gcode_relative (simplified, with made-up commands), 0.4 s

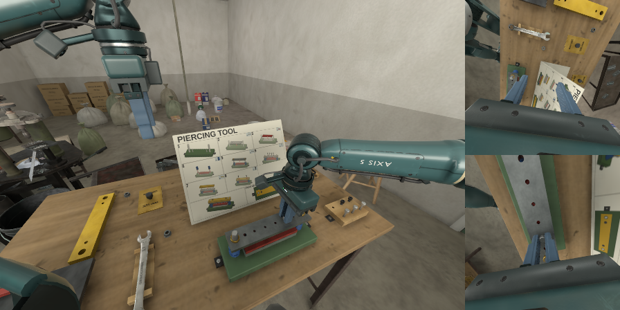R 422 -58 102, 0 0 -100, 82 57 0, 11. L 368 258 358, 1 0 -100, 82 57 0, 58. Base. Camera 116 21 474, 83 20 -53, 23 -97 0

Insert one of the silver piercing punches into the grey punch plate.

T1 G91 G1 X0.1 Y-0.1 Z-1.8 A0.0 B0.0 C0.0 S0.0
